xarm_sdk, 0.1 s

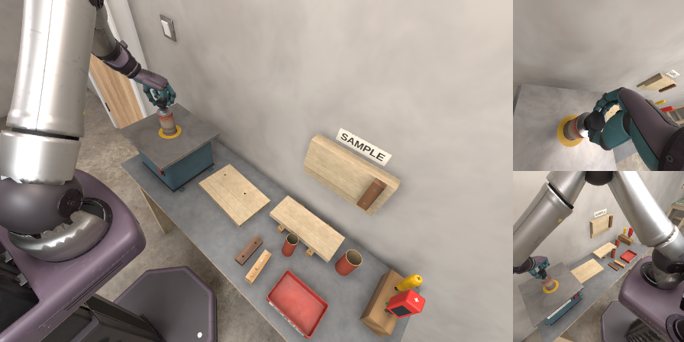R 503 327 349, -1 0 -100, 79 -61 -1, 33, tips 15 23 124, 23 71 125, 6 70 125, -10 40 61, -21 39 55. Base. Camera 96 -393 876, 54 35 -76, 61 -79 7
arm.set_servo_cartesian([503.1, 326.7, 349.2, -179.5, 0.2, 52.3])
arm.set_gripper_position(290)
arm.move_thumb(15.0, 22.9, 123.9)
arm.move_index(23.5, 70.8, 124.6)
arm.move_middle(5.8, 70.5, 124.7)
arm.move_ring(-9.9, 40.3, 60.9)
arm.move_little(-20.9, 39.3, 55.1)
base.move(0.0, 0.0, 0.0)

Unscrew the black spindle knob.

arm.set_servo_cartesian([503.2, 327.0, 350.4, -179.7, -0.1, 88.3])
arm.set_gripper_position(158)
arm.move_thumb(16.0, 39.9, 119.9)
arm.move_index(22.5, 63.8, 123.6)
arm.move_middle(5.8, 63.5, 122.7)
arm.move_ring(-9.8, 40.4, 58.7)
arm.move_little(-20.9, 40.3, 53.1)
base.move(0.1, -0.1, 0.0)
